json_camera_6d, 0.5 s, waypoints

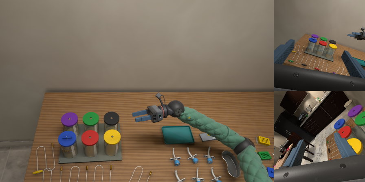R -3 129 1063, -97 18 -16, -20 -23 95, 66. L -198 498 596, -24 -68 69, 97 -13 21, 110. Camera 1215, 11 -68 -73
{"right": {"position": [-0.003, 0.129, 1.063], "rotation": [-0.136, -0.956, -0.258, -0.204, -0.228, 0.952], "gripper": 0.066}, "left": {"position": [-0.198, 0.498, 0.596], "rotation": [0.056, -0.722, -0.690, 0.970, -0.125, 0.209], "gripper": 0.110}}

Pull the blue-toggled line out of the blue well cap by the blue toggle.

{"right": {"position": [-0.196, 0.166, 1.072], "rotation": [-0.358, -0.762, -0.540, -0.102, -0.542, 0.834], "gripper": 0.066}, "left": {"position": [-0.199, 0.497, 0.597], "rotation": [0.056, -0.721, -0.691, 0.970, -0.125, 0.208], "gripper": 0.110}}
